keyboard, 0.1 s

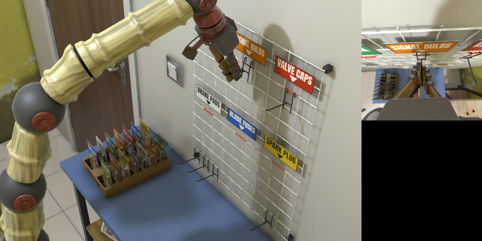R 131 676 1010, 35 90 27, 61 0 -80, 2. Base. Camera 1249, -1 64 77, 100 1 0

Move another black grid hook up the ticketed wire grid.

> d1 f4 x2
